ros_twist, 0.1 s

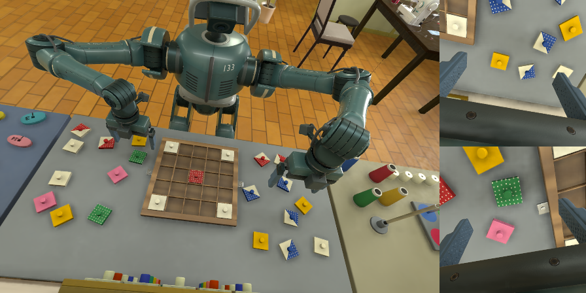R 376 -211 111, -1 1 -100, 7 100 1, 110. L 520 263 234, 0 0 -100, 0 100 0, 110. Base. Camera 766 7 704, -58 9 -81, -7 98 16

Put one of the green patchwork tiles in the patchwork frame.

right_twist: {linear: {x: -0.022, y: -0.047, z: -0.091}, angular: {x: -0.01, y: -0.03, z: -0.10}}
right_gripper: {position: 0.110}
left_twist: {linear: {x: 0.000, y: 0.000, z: 0.000}, angular: {x: 0.00, y: 0.00, z: 0.00}}
left_gripper: {position: 0.110}
cmd_vel: {linear: {x: 0.000, y: 0.000}, angular: {z: 0.00}}
